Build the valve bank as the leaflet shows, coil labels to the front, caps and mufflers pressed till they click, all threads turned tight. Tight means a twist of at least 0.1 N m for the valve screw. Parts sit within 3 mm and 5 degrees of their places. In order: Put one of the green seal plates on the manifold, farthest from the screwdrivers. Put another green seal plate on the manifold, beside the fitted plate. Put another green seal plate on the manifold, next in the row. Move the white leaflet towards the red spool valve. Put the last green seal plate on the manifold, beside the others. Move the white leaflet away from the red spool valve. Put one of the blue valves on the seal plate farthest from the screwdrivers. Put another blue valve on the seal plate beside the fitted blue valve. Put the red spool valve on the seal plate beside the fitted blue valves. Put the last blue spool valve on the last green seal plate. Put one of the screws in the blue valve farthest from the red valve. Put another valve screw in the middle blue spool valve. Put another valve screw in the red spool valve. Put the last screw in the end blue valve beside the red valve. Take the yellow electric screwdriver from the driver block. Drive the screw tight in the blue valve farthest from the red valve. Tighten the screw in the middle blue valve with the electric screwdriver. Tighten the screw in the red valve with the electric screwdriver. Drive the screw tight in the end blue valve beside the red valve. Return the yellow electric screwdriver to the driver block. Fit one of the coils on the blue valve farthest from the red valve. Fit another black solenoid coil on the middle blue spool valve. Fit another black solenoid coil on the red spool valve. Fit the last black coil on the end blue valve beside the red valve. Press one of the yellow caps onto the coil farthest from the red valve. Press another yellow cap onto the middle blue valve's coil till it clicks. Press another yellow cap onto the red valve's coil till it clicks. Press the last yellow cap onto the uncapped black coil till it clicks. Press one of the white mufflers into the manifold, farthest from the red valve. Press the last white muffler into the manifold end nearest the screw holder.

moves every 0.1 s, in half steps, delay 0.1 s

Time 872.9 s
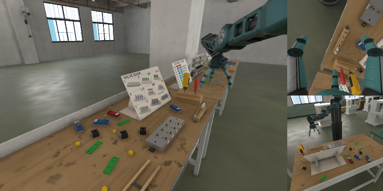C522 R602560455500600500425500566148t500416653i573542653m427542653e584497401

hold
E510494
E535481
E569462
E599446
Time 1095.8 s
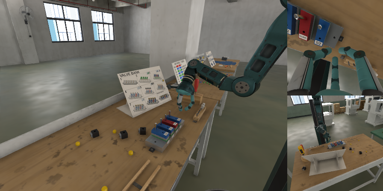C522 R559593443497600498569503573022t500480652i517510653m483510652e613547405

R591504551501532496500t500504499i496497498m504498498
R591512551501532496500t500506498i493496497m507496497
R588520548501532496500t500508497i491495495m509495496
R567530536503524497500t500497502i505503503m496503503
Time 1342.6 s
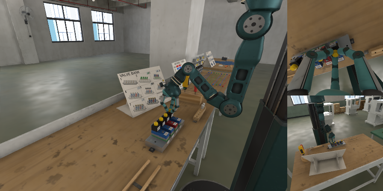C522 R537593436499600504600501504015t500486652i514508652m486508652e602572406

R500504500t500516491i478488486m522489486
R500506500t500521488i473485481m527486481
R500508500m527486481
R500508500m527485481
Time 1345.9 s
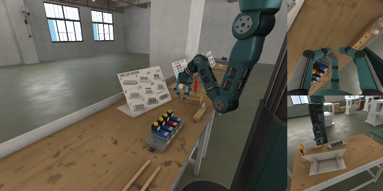C522 R566586469499600500584501446026t500479652i518510652m482511652e599572413

R603520534499544498500
R605526525498542497500
R603536519499542496500
R597544514500540497500
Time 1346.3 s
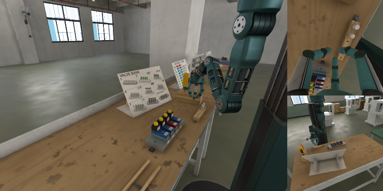C522 R587590477499600498563499422026t500478652i518510652m482511652e602572411

R570548509500528497500
R538548503500516497500
R514536502
R504522499
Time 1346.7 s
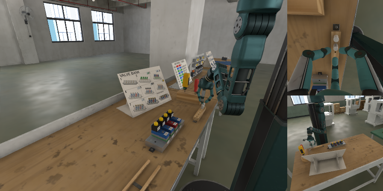C522 R603600479499600498544498410026t500478652i518510652m482511652e602572406

R501510502
hold
hold
hold
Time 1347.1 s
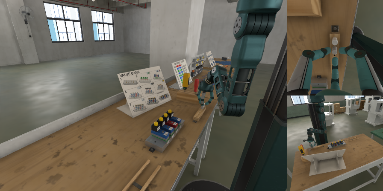C522 R603603479500600498544498410026t500478652i518510652m482511652e602572404

hold
R499504498
R500508500503500500500
R500510500
R500510500
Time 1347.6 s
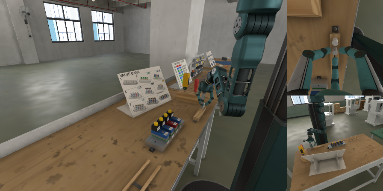C522 R603604479500600499544499410026t500478652i518510652m482511652e602572404

R500508500
R500506500
hold
hold
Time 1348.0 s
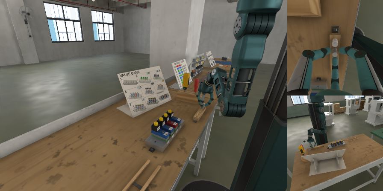C522 R603606479500600500544500410026t500478652i518510652m482511652e602572403

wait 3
Rt500504500i497498500m504498500
hold
Rt500504500i496498500m504498500
Rt500504500i496498500m504498500
Rt500504500i496498500m504498500
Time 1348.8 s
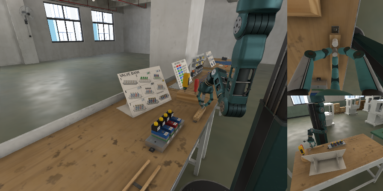C522 R603606479500600500544500410019t500482652i515509652m485509652e602572403

Rt500504500i496498500m504498500
Rt500500501i496498500m501500500
Rt500501499i498499499m503498498
Rt500505497i494497496m508496495
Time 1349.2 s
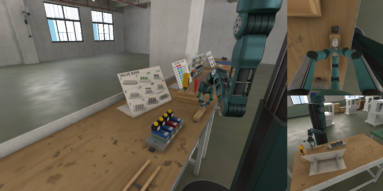C522 R603606479500600500544500410013t500485653i512507653m487508653e602572403

Rt500507496i493496495m509495495
Rt500506497i493496496
Rt500505498
hold
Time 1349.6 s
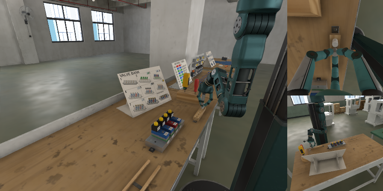C522 R603606479500600500544500410011t500486652i511507652m488507652e602572403

hold
R499478498
R492458493500494500500
R462452471498472497500
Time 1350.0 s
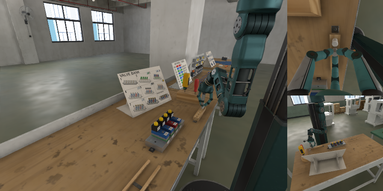C522 R603604479500600500544500410011t500486652i511507652m488507652e602572403

R432456444496450495500
R416466428495442496500
R412478422492442499500t500507497i492495496m509494495
R410484420491444502500m510494495
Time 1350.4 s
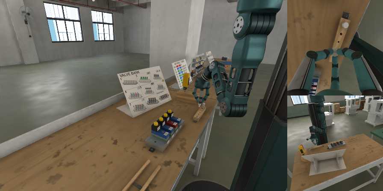C522 R591595469503600498569497427011t500486652i511507652m488507652e602572401

R413486421491446505500t500508496i491495495m510493494
R413486421489446506500m511493494
R415488419491448507500m510493495
R414488418491448507500m510493494
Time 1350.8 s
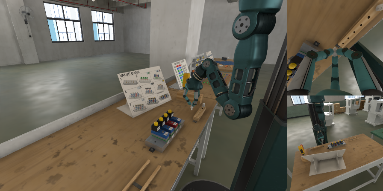C522 R572591452504600494592494461010t500486652i511507652m488507652e605572399

R414488415489446506500
R415486414492444506500
R419486411494444505500
R422488409495446504500
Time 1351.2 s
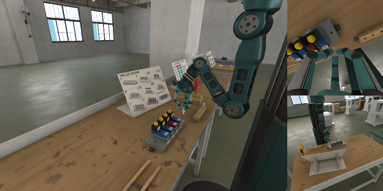C522 R554588434504599490600496500010t500486652i511507652m488507652e605572403

R422492409496448501500
R421494407494450499500
R421496407492452499500
R420504410493450498500
